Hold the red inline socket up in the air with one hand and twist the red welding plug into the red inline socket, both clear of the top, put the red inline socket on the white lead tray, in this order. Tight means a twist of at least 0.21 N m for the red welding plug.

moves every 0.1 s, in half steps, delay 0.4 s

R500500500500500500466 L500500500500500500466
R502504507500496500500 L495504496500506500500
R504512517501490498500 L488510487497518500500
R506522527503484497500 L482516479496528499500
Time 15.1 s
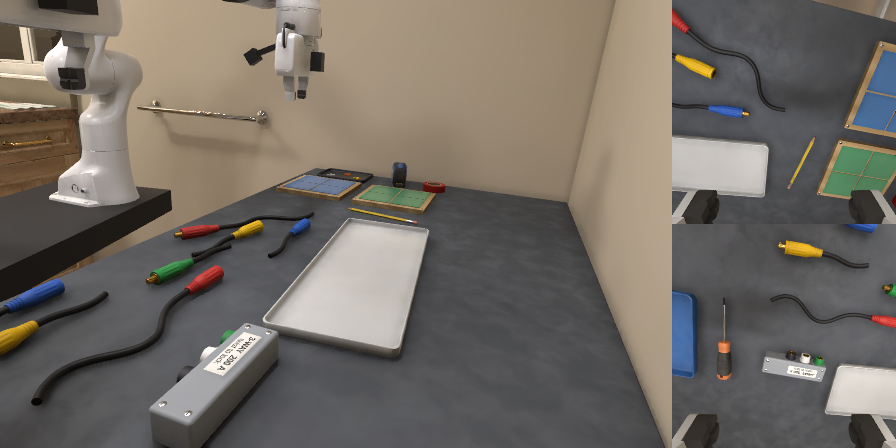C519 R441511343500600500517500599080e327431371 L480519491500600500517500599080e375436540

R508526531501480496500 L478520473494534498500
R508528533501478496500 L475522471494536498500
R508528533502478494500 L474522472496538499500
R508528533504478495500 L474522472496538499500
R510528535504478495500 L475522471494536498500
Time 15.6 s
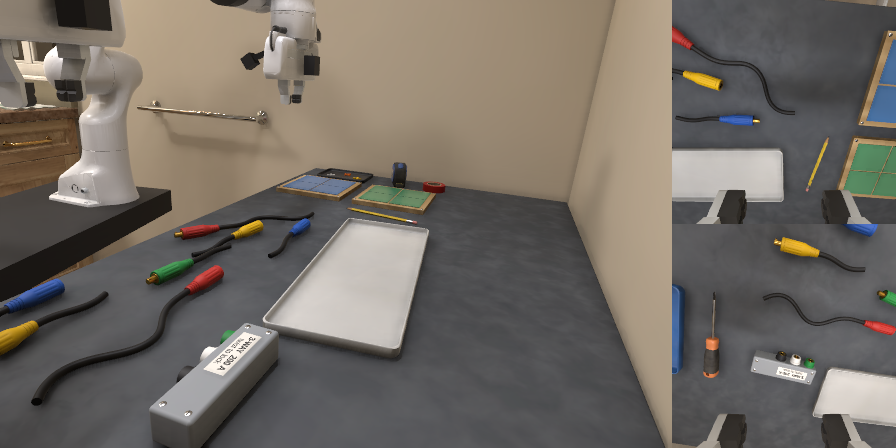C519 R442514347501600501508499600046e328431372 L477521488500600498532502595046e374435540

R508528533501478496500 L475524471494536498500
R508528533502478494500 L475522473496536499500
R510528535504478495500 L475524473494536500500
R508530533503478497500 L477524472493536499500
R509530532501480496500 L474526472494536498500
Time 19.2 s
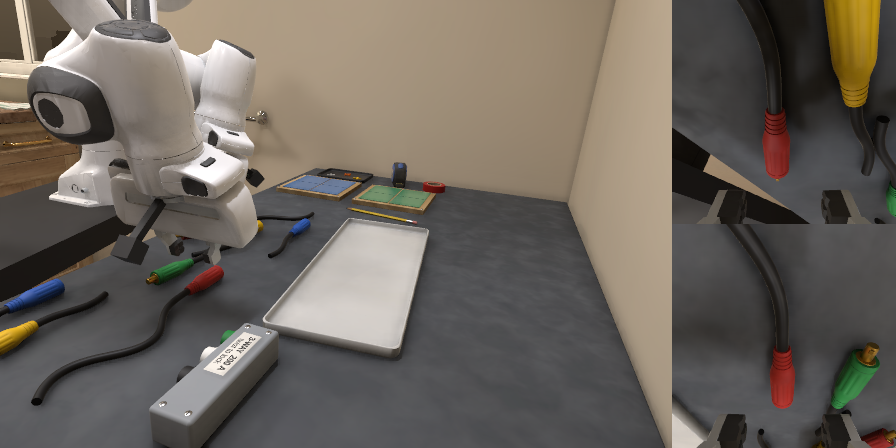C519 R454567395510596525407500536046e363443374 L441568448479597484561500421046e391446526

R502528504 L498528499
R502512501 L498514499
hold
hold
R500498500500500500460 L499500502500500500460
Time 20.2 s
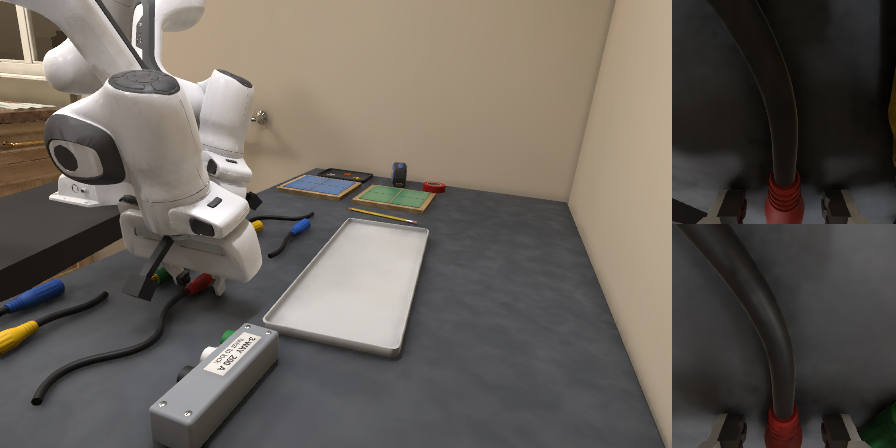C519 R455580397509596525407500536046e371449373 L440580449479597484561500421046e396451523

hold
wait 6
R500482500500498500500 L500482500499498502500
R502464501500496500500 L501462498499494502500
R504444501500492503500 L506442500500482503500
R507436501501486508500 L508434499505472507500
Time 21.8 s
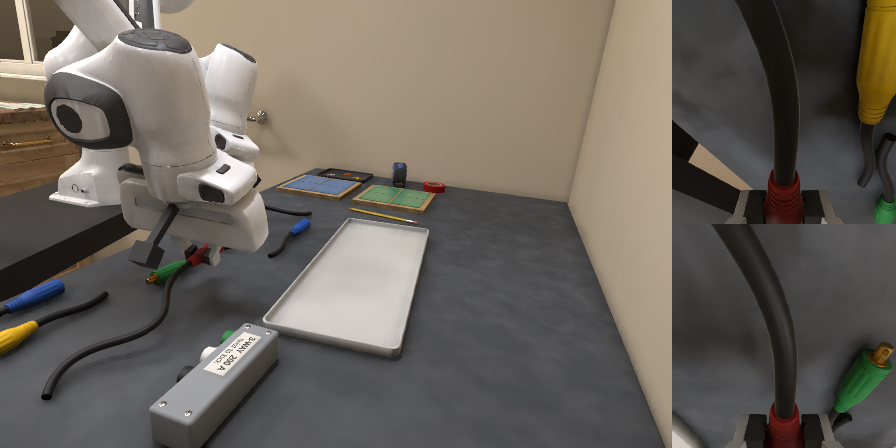C519 R456567397504597526404497529021e366445374 L441567449479596482573503432020e391446526

R526438510501482508500 L537438497503466508500
R531440511501484508500 L541440496505466507500
R532442512501484508500 L542442494505468507500
R532444515501482508500 L545444491502468507500
R535444517501482508500 L548448491502468507500
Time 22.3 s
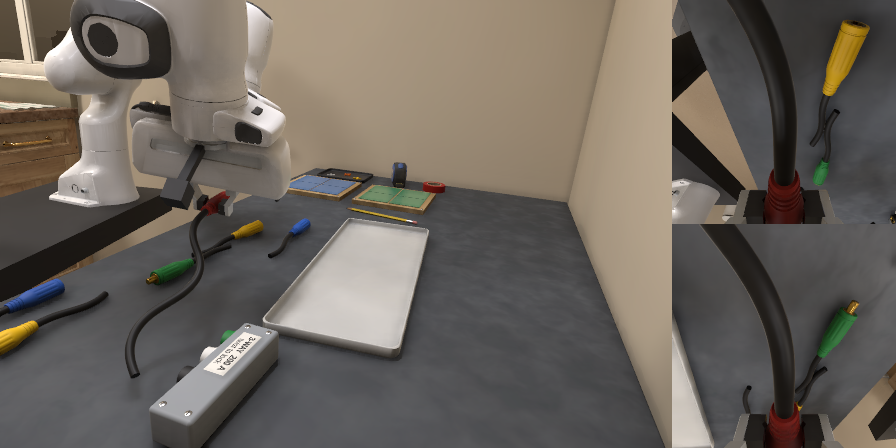C519 R462548399491596525401488511021e362442373 L450547448478595477592512462020e383441530

R537448524501484508500 L550452488503468508500
R536454526501484508500 L550454482503468508500
R532460530501484508500 L547462480503470505500
R526468534500486506500 L541470474502472504500
R515480534500490506500 L528482471502480504500
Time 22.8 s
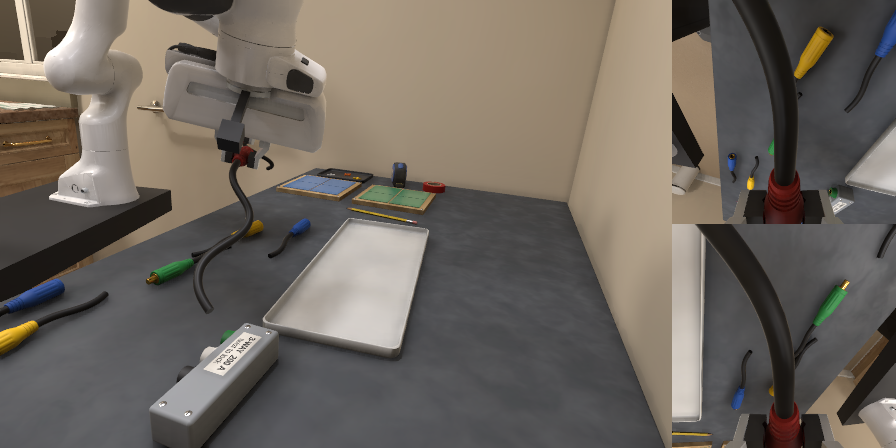C519 R470534403480595524402481496021e366445373 L461533446480594473598518490020e384441531

R506492527499492504500 L518490476500486503500
R501498514 L509496487500492500500
hold
hold
hold
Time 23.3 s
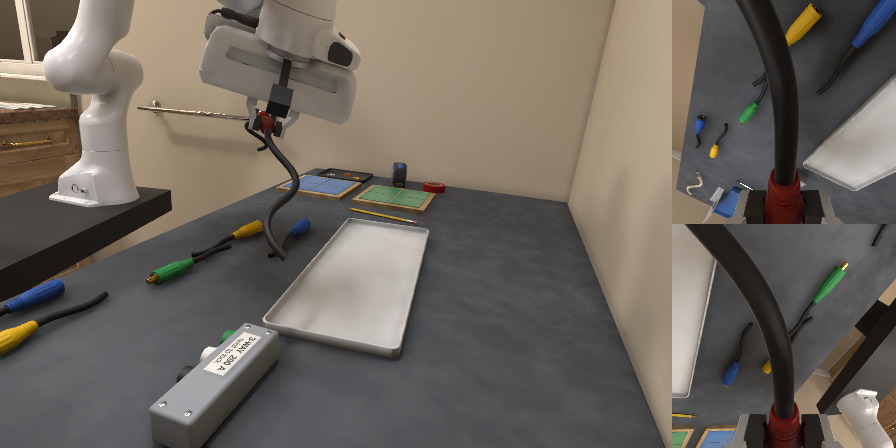C519 R477525412471593521405474483021e377454376 L472525439481594470596524516020e391446528

hold
hold
hold
hold
L498500499502500501500
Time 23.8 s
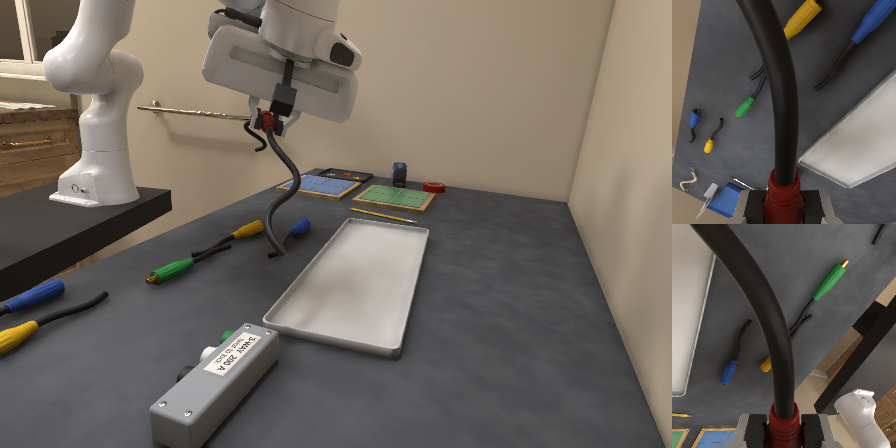C519 R477525412471593521405474483021e377454376 L472525439482594470596524517020e391446527

L502500491501500508500
L503500484501500514500
L505500485
L502500486
L501498487
L501500493
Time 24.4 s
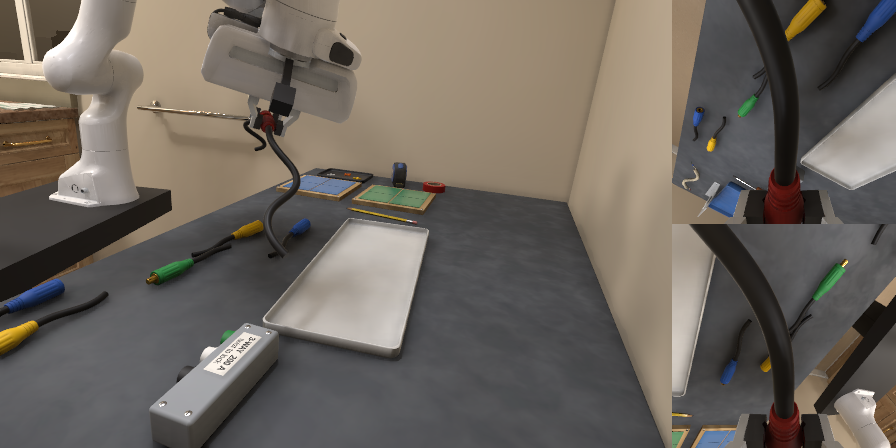C519 R477525412471593521405474483021e377454376 L472525437477593471594529517020e393448526

L503498497501500496500
L501496498502500491500
L500498497503500487500
L498500499505500485500
L500504497502500489500
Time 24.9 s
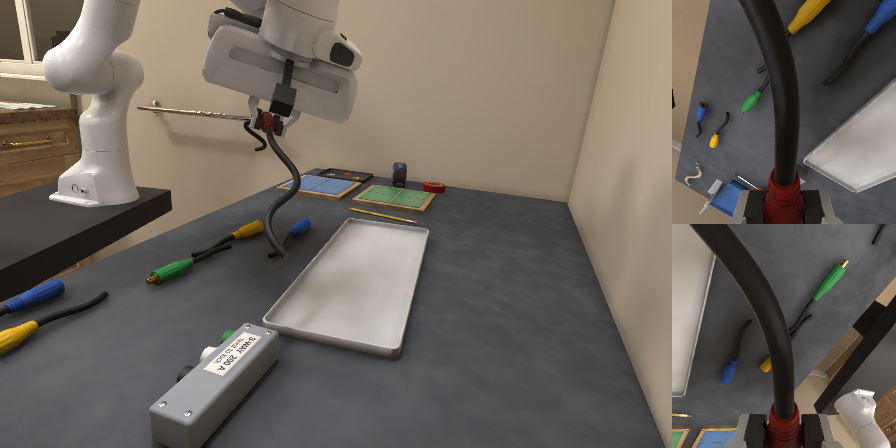C519 R476525412471593521405474483021e377454376 L473525435476593471594529517020e395449525

hold
L503500500499500504500
L503500497498500511500
L502500494499500513500
L501500493499500510500
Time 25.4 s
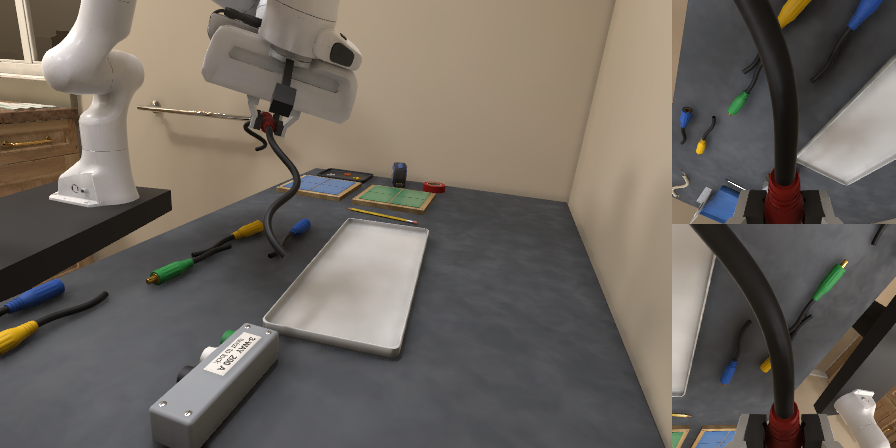C519 R476525412471593521405474483021e377454376 L473525434486595473597519518020e392447525

L499498492500500503500
L501498490501500496500
L502500489
L502500491
L501500496501500498500
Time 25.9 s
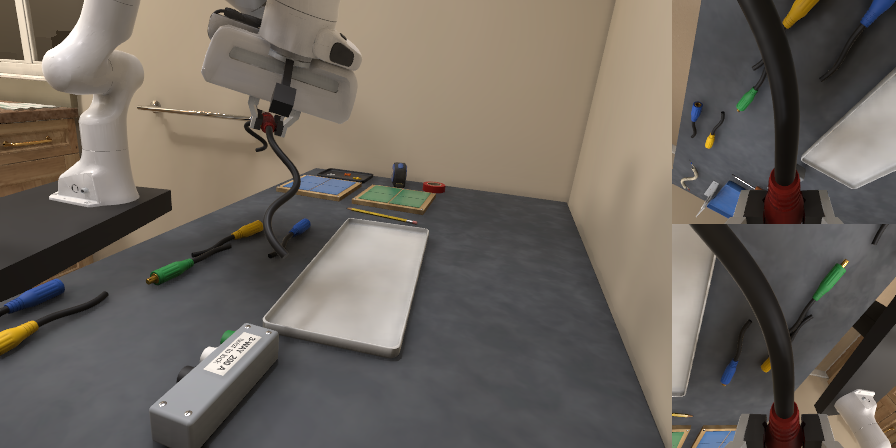C519 R477525412471593521405474483021e377454376 L473525433479593471595527517020e395450524

hold
hold
hold
hold
hold
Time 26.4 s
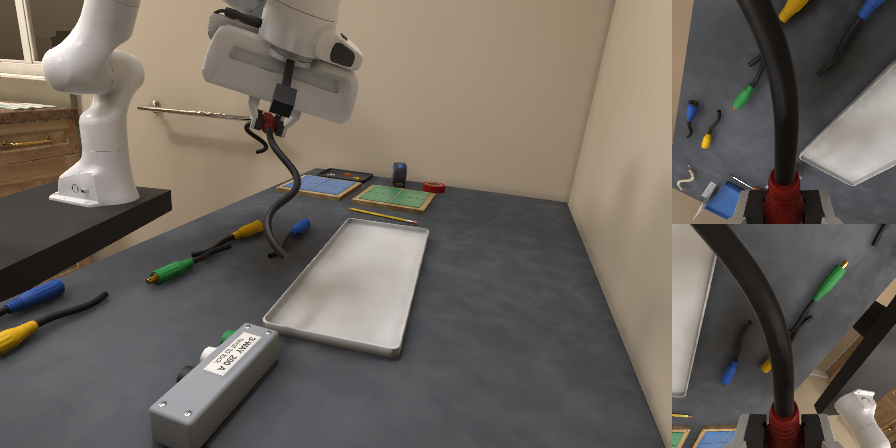C519 R477525412471593521405474483021e377454376 L473525431481594472596524517020e395450523

hold
L500500500501498487500
L500502500504498474500
L500500500506498466500
L503500500506500463500
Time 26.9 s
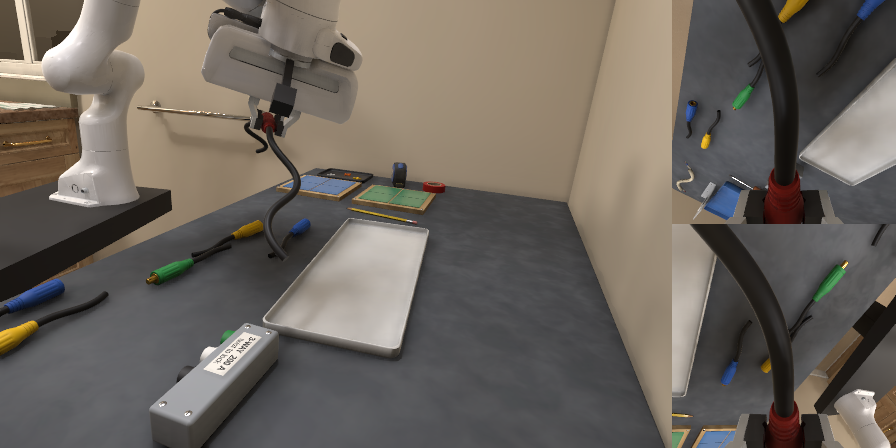C519 R477525412471593521405474483021e377454376 L473525431481594472596524517020e395450523

L503500503506500463500
L503500503507500461500
L502500501507500461500
L502500501509500463500
L504498501509500463500
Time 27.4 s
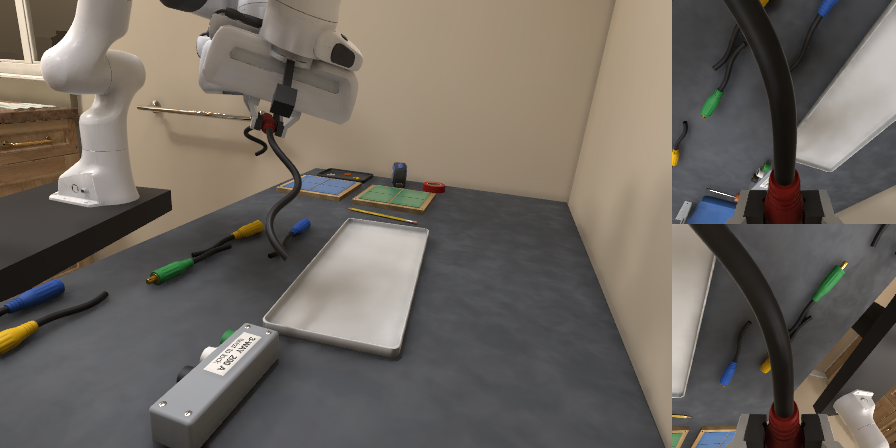C519 R477525412470593520405474482021e377454376 L474525431508597476598497518020e388446524

L503498500507500464500
L503498500507500464500
L503500500506500463500
L501500498506500463500
L502498501507500464500
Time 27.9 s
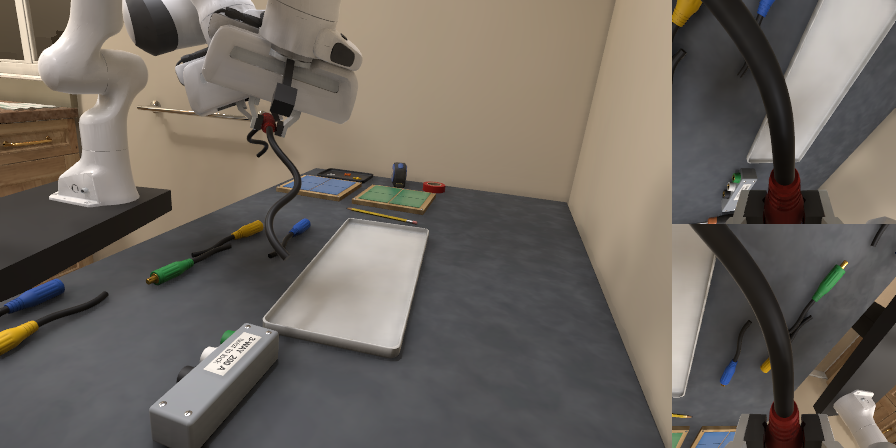C519 R477525412471593520405474482021e377454376 L474525431542589482590460517020e381442523

L500498500509500465500
L501500498509500465500
L503500500510500464500
L502498501509500463500
L502498501509500463500
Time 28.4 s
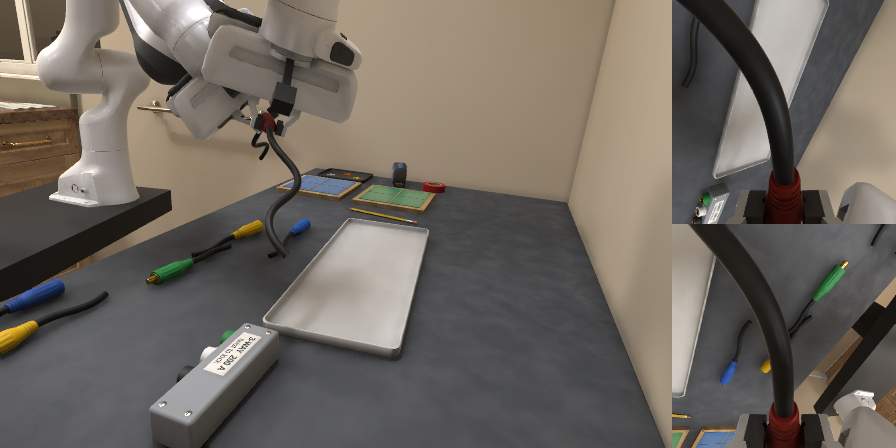C519 R476525412471594520405474483021e377454376 L475525432571569487570430514020e377441521

L500498500507500464500
L501498498509500465500
L502498501509498463500
L500498500509498463500e488512471
L500498500507498464500
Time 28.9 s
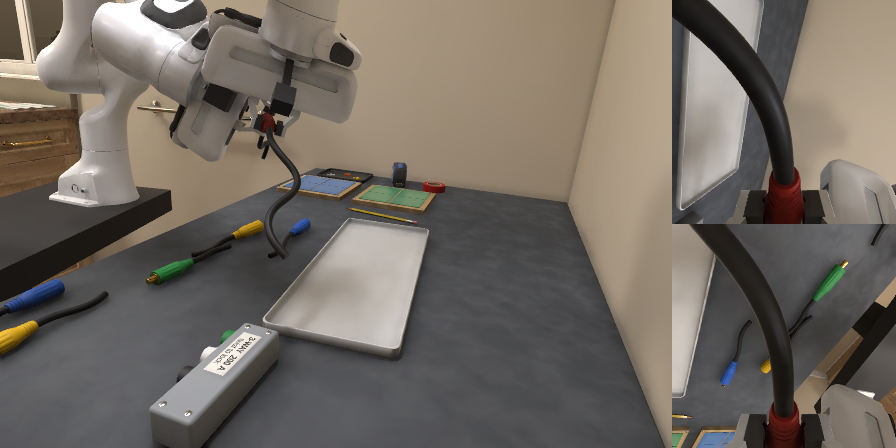C519 R476525412471594520405474483021e377454376 L475524432591540490541409508020e374442517

L501496498509500463500
L500498500509500463500
L500498500509498463500
L500498500507498461500
L500498500507500461500
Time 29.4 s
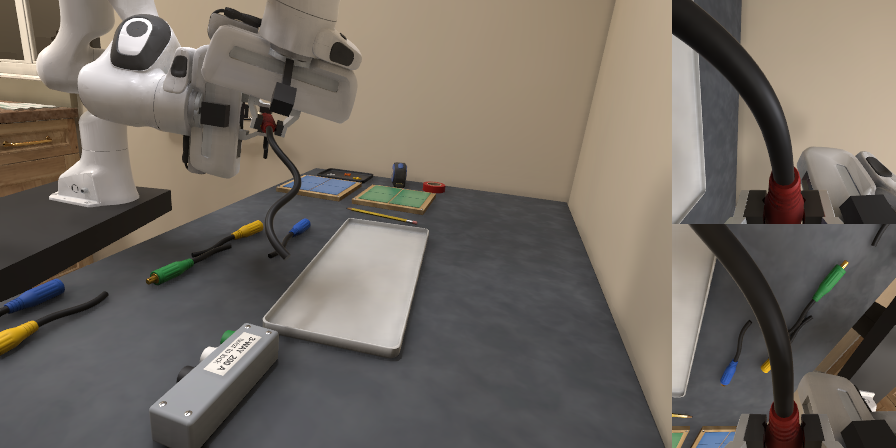C519 R477525412471594520405474483021e377454376 L475523431599506492506400502020e372445510

L500498500509500463500
L498498499506498468500
L498500499504498474500
R499498502502500504500 L499500502503500484500
R499500502
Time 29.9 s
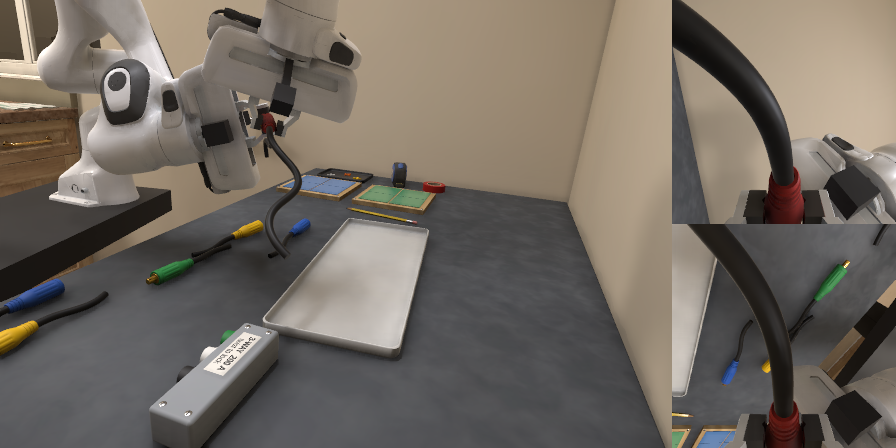C519 R477525412472594520405475483021e376454376 L475523431595472491471404495020e371451501

L500500500
L500500500500500497500
hold
L500500500
hold
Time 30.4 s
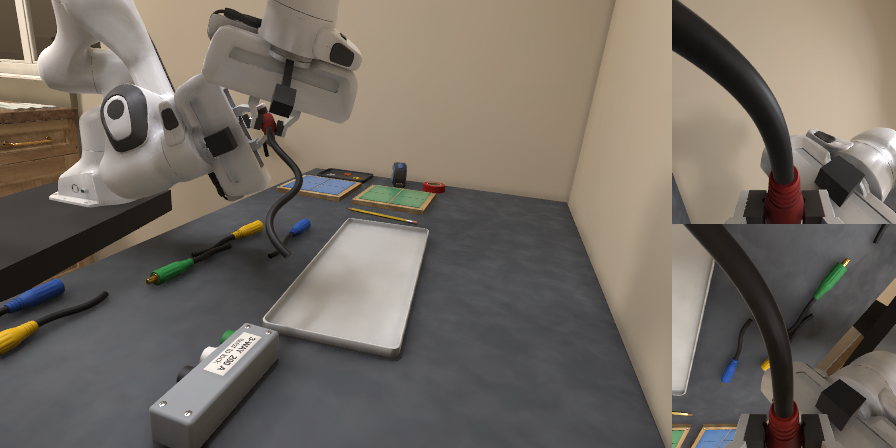C519 R476525412471593521405474483021e377454376 L475523431590458490458410493020e372456496

L500498500500500497500
L500500503
L499500507
hold
L500498506
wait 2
L500500503500500500525
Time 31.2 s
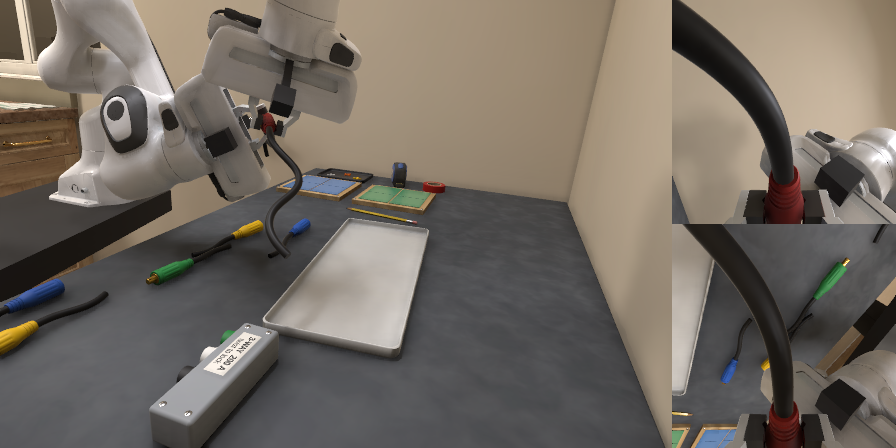C519 R476525413471593521405474483021e377454376 L475523432590458490457410493020e372456496

hold
hold
L500500503500500497500
hold
hold
hold
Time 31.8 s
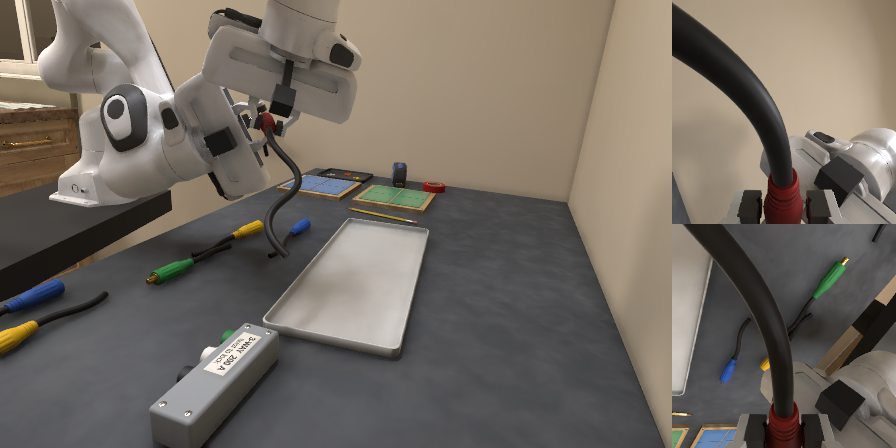C519 R476525413470593521405474483021e377454376 L475523432590458491458410493037e372456496

hold
hold
L489506501
L475512502
L457520500
R504500498 L451524502
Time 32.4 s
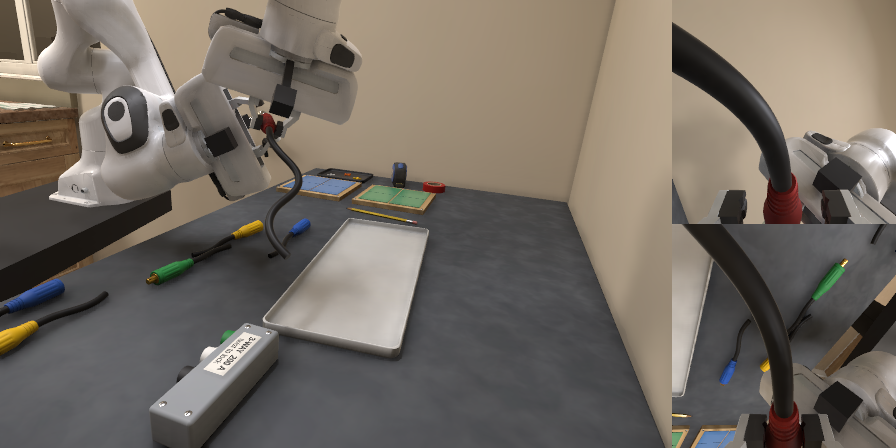C519 R476525412470593521405474483021e377454376 L475523433590457491457410493045e372456496

R527506494500504497500 L458520506499500507500
R552516489501508493500 L471510509498500514500
R577528485501512490500 L482500521496498520500
R594534481501514487500 L482496527495498524500
R598544482502514486500 L487488534495498527500
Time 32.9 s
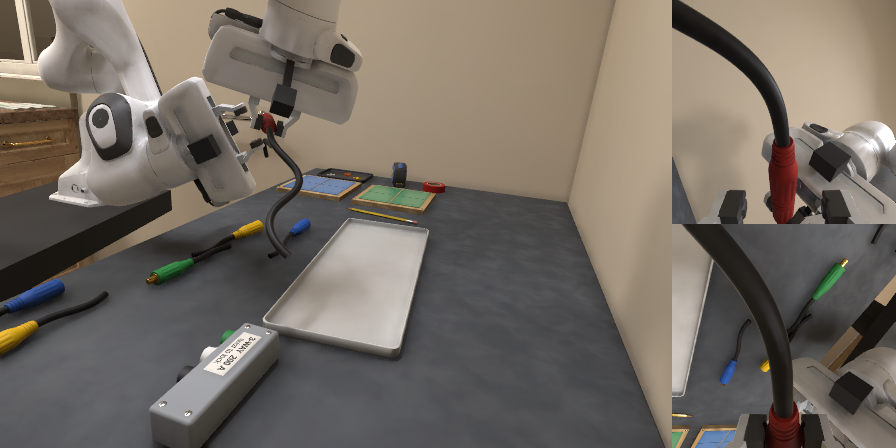C519 R477525412470593521405474483021e377455376 L467527433590457490457410493045e369456495

R592554482502514486500 L490486536495500527500
R574572485500516484500 L493484536495500527500
R555590489500516484500 L495484536495500527500
R534600495500516484500 L495480536495498527500
R520604499502514486500 L497482537496498526500
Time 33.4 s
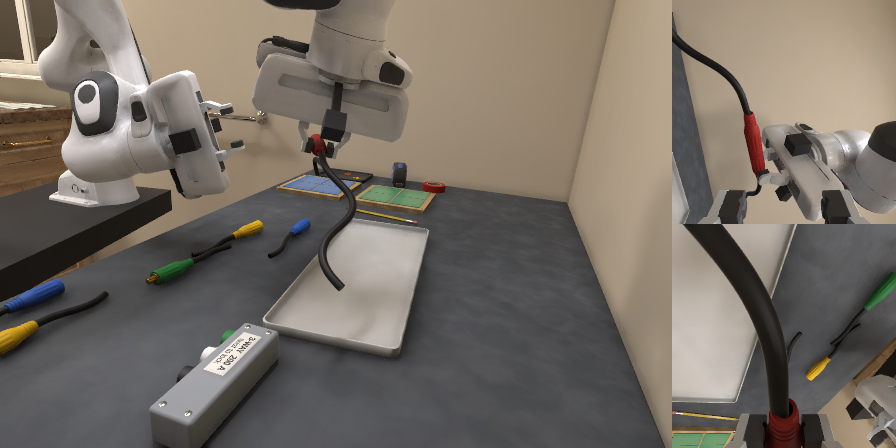C519 R497533408481595523402482493021e389470376 L460527439597475492475403496045e366447505

R506598500501512487500 L497482531496500523500
R503586500501510490500 L499484528494500522500
R500574500501506493500 L500486524496500520500
R500562500 L501488520497500516500
R500544500 L501494514
